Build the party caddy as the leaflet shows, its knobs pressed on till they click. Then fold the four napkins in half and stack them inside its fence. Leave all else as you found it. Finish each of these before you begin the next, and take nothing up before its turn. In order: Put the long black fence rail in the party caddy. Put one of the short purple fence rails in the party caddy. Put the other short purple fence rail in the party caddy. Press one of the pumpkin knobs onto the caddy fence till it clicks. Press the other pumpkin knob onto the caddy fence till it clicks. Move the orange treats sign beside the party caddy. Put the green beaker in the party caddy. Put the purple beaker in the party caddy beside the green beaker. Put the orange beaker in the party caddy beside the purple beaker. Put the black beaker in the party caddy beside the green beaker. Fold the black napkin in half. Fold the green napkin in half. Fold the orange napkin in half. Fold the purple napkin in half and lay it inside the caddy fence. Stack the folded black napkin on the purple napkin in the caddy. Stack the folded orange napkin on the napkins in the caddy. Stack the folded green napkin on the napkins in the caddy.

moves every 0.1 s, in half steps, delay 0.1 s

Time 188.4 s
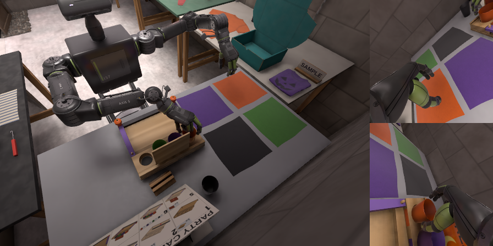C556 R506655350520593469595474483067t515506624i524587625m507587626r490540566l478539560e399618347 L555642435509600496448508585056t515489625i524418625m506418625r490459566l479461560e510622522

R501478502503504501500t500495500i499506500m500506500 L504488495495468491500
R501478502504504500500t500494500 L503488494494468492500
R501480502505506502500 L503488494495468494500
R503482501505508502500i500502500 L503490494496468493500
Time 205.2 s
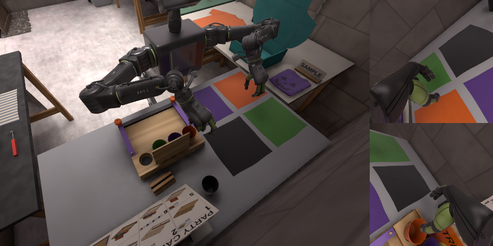C556 R518641345505600493584492446079t514500624i523594625m507593626r490540566l478539560e421613358 L584648403500600500447500585040t515481625i524426625m506425625r490459566l478461560e616613486

R538496426e546496489
R536496425498502501500
R528500424497502504500
R517506424498502505500
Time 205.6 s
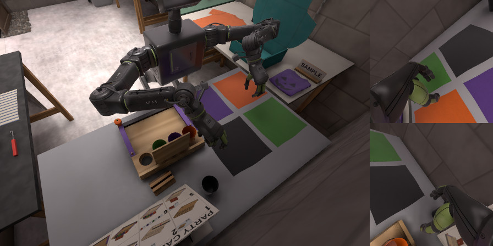C556 R527640329504600493584493446079t514500624i523594625m507593626r490540566l478539560e431613356 L584648403500600500447500585040t515481625i524426625m506425625r490459566l478461560e616613486

R504510421499504507500
R495514421500506509500
R490518424501506511500
R486520430500506509500
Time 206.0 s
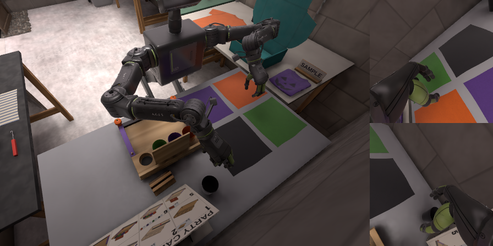C556 R529643312498600494583498444079t514500624i523594625m507593626r490540566l478539560e441614354 L584648403500600500447500585040t515481625i524426625m506425625r490459566l478461560e616613486

R484522439499504507500
R484526452499504507500
R486526464
R488524477
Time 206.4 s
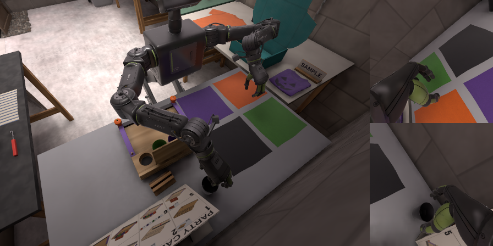C556 R526648299492600495581504441079t514500624i523594625m507593626r490540566l478539560e448616354 L584648403500600500447500585040t515481625i524426625m506425625r490459566l478461560e616613486

R491520487498500501500
R494514492e500500500
R495506496
R497500499
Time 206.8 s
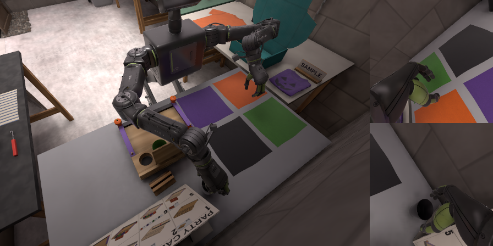C556 R525653295491599495580504441079t514500624i523594625m507593626r490540566l478539560e449618354 L584648403500600500447500585040t515481625i524426625m506425625r490459566l478461560e616613486

hold
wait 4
R501498502
hold
hold
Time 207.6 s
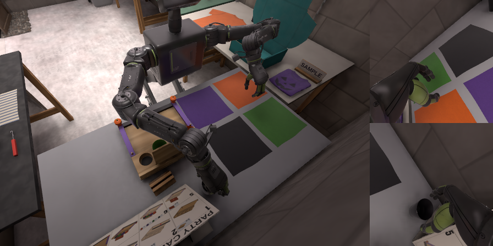C556 R524654294491599495580504440079t514500624i523594625m507593626r490540566l478539560e448617354 L584648403500600500447500585040t515481625i524426625m506425625r490459566l478461560e616613486

R499496503
hold
R499498503
R498502501
R498506501
R500512500
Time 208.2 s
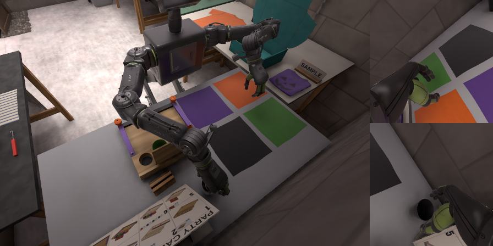C556 R525654294491599495580504441079t514500624i523594625m507593626r490540566l478539560e448618354 L584648403500600500447500585040t515481625i524426625m506425625r490459566l478461560e616613486

R500518500
R500522500
R500522500
R499522503
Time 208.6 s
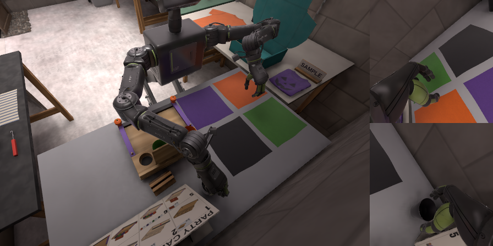C556 R525658294491599495580504440079t514500624i523594625m507593626r490540566l478539560e448620354 L584648403500600500447500585040t515481625i524426625m506425625r490459566l478461560e616613486

R499520503
R498516501
R498508501
hold
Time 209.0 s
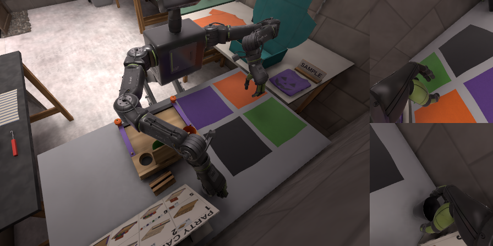C556 R525662294491599495580504440079t514500624i523594625m507593626r490540566l478539560e448622353 L584648403500600500447500585040t515481625i524426625m506425625r490459566l478461560e616613486

hold
R498498501t501506500i500495500m500495500
hold
Rt500506500
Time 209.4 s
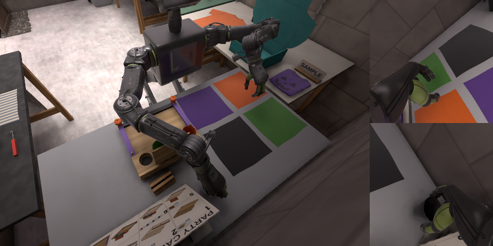C556 R525663294491599494580504440073t515502624i523591625m507591626r490540566l478539560e448622353 L584648403500600500447500585040t515481625i524426625m506425625r490459566l478461560e616613486

R499498503t500506500i500495500m500495500
Rt500505500m500495500
Rt500505500i500495500m500495500
Rt500505500i500495500m500495500
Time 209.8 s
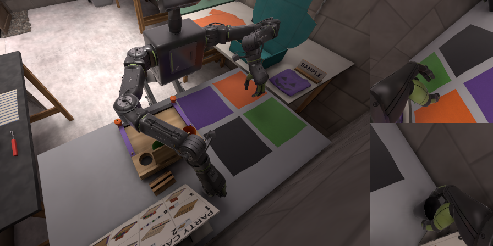C556 R525663294491599495580504440061t515509624i523586625m507585626r490540566l478539560e448622353 L584648403500600500447500585040t515481625i524426625m506425625r490459566l478461560e616613486

Ri500495500m500495500
Rt500499500i500495500m500494500
Rt500502500i500499500m500499499
Rt500508500i500499500m500498499r500500499l501501499
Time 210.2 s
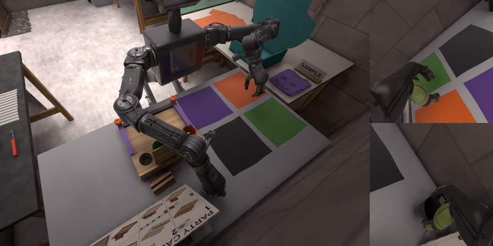C556 R525663294491599495580504440056t515510624i523581626m507580626r490540566l478539560e448622353 L584648403500600500447500585040t515481625i524426625m506425625r490459566l478461560e616613486

Rt500512500i500499500r500500497l501500497
Ri500497500m500497500
Ri500495499m499494499r500500497l501500497
Rt501508499r500500497l501500497
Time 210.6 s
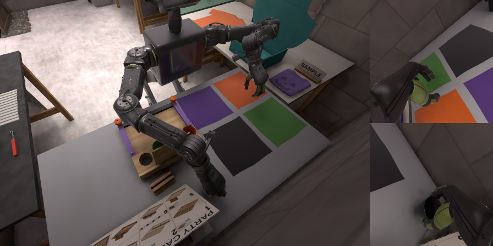C556 R525663294491599495580504440054t515513625i524582626m507582626r490540563l479539557e448622353 L584648403500600500447500585040t515481625i524426625m506425625r490459566l478461560e616613486

hold
Rm500495499r500500497l500500498
hold
Rr500501497l500501498
hold
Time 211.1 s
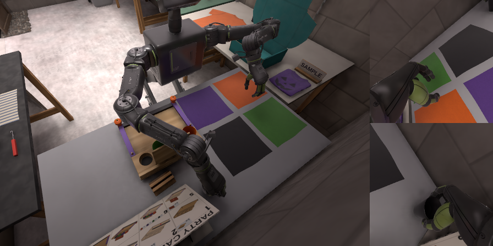C556 R525663294491599495580504440053t515512624i524581625m506581625r490540559l479539554e448622353 L584648403500600500447500585040t515481625i524426625m506425625r490459566l478461560e616613486

R498492501
R499484503r500501499l500501499
R500472504
R498462505
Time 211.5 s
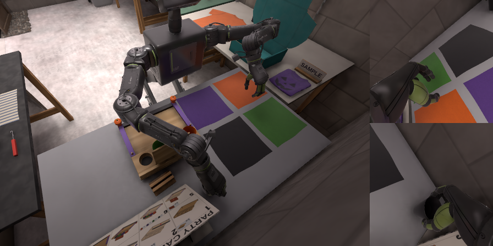C556 R525661294491599495580504440053t515512624i524581625m506581625r490541557l479541552e448622353 L584648403500600500447500585040t515481625i524426625m506425625r490459566l478461560e616613486

R497448506i499496500r499501499l500501499
R495440507500502500500
R491432509500504500500
R484430513500506500500e492460506
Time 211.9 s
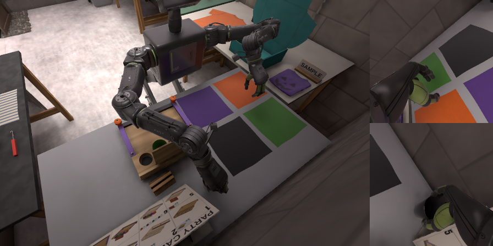C556 R524650295491599495580504440053t515512624i523581625m506581625r490542556l478542551e448617354 L584648403500600500447500585040t515481625i524426625m506425625r490459566l478461560e616613486

R474426516500508500500
R464422518500512500500
R461420520500514500500
R457422522500516500500
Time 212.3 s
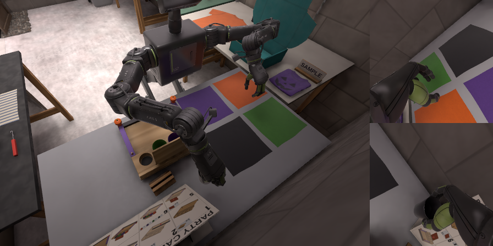C556 R518634299491599495575504434053t515512624i523581625m506581625r490542556l478542551e444609355 L584648403500600500447500585040t515481625i524426625m506425625r490459566l478461560e616613486

R453428522500516500500
R448434522500518500500
R441446521500522500500
R433456523500524500500
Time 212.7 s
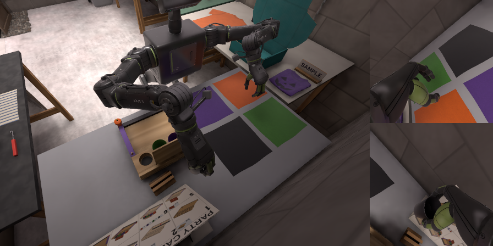C556 R508620303490599496566504425053t515512624i523581625m506581625r490542556l478542551e437603357 L584648403500600500447500585040t515481625i524426625m506425625r490459566l478461560e616613486

R424470524500528500500t499509499r500501499e443482516
R415478524500530500500e439490516
R411486524501532502500e440502515
R413490523500532500500e443506516
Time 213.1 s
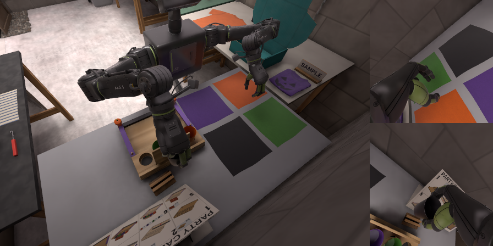C556 R491614308490599498548503413053t514512624i523581625m506581625r490543556l478542551e425600360 L584648403500600500447500585040t515481625i524426625m506425625r490459566l478461560e616613486

R414494525500532500500e440504522
R413498527500532500500
R417506532503530501500
R425516534503528501500
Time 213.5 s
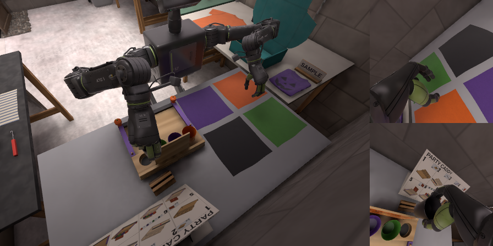C556 R472614314490599501526503403053t514512624i523581625m506581625r490543556l478542551e412602365 L584648403500600500447500585040t515481625i524426625m506425625r490459566l478461560e616613486

R436528533501524502500
R447538532500520500500
R464548526500514500500
R480554517500508500500
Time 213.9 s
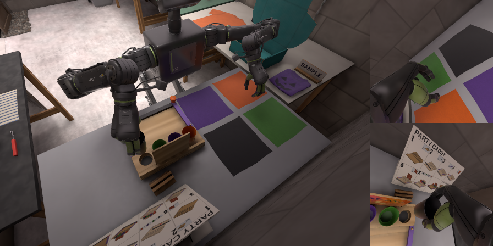C556 R459622320490600503509504400053t514512624i523581625m506581625r490543556l478542551e401607369 L583648403500600500447500585040t515481625i524426625m506425625r490459566l478461560e616613486

R495562512501504502500
R502566508
R505564504
R506558503
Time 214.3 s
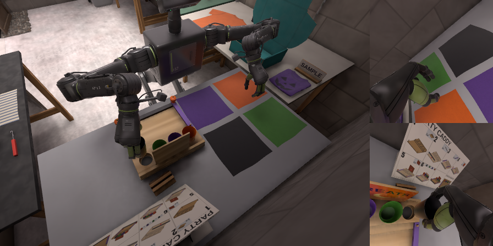C556 R458636322490599503506504400053t514512624i523581625m506581625r490543556l478542551e395613372 L583648403500600500447500585040t515481625i524426625m506425625r490459566l478461560e616613486

R506550503
R506542503
R504532503t501509499
R504524503
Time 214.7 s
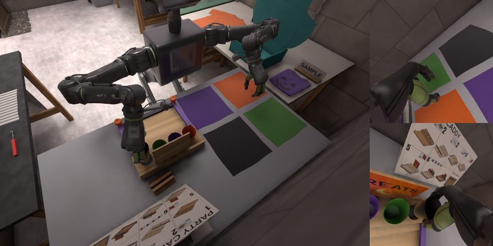C556 R459646322489599503506504400053t514512624i523581625m506581625r490543556l478542551e394617372 L583648403500600500447500585040t515481625i524426625m506425625r490459566l478461560e616613486

R502516504e496496505
R501508502e497494504
hold
hold
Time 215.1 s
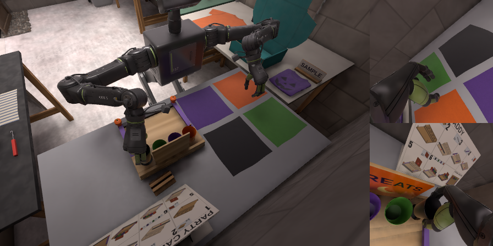C556 R459650322490599503506504400053t515512624i523581625m506581625r490543556l478542551e393617373 L583648403500600500447500585040t515481625i524426625m506425625r490459566l478461560e616614486

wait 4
R503498501
hold
hold
hold
R499498503
R500502504
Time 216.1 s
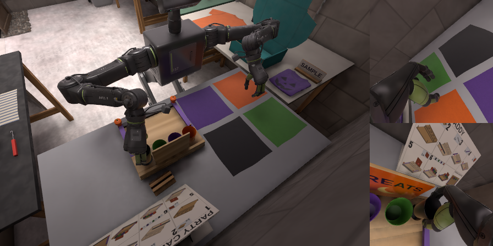C556 R460650322490599503506504400053t515512624i523581625m506581625r490543556l478542551e393617373 L583648403500600500447500585040t515481625i524426625m506425625r490459566l478461560e616614486

R500504504
R500506504
R500508504
R500508504
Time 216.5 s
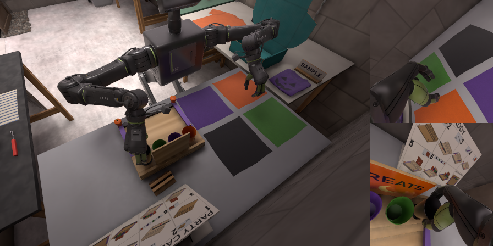C556 R460651323489599503506504400053t515512624i523581625m506581625r490543556l478542551e393618373 L583648403500600500447500585040t515481625i524426625m506425625r490459566l478461560e616614486

R500508504
R499510503
R501510502
R501510502
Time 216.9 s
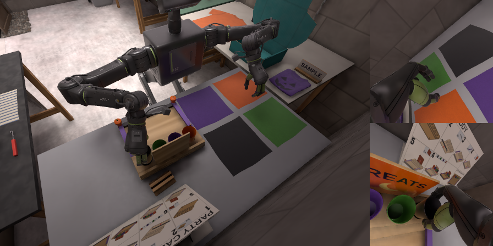C556 R459654323490599503506504400053t515512624i523581625m506581625r490543556l478542551e392618373 L583648403500600500447500585040t515481625i524426625m506425625r490459566l478461560e616614486

R501508502
R498508501
R498508501
R501508502
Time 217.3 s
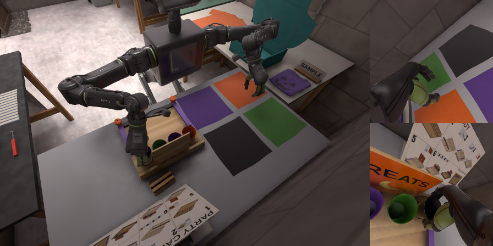C556 R459656323489599503506504400053t515512624i523581625m506581625r490543556l478542551e392619374 L583648403500600500447500585040t515481625i524426625m506425625r490459566l478461560e616614486

R501508502
R501506502
R499504503
R499502503
